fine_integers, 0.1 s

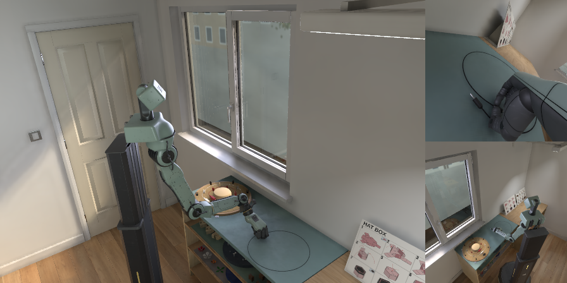R 568 166 -2, 7 -8 -99, 65 -75 11, 0, tips 22 43 128, 25 66 131, 8 52 84, -13 48 74. Base. Camera 435 -1442 1381, -7 91 -41, 100 5 -6
56801,16646,-243,28481,10669,627,0,2223,4303,12775,2525,6589,13065,812,5190,8355,-1328,4826,7408,0,0,0

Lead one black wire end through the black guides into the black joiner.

56750,16537,-489,28468,10651,573,0,2296,4623,12727,2575,6249,12917,812,5190,7956,-1328,4926,7108,3,0,-4
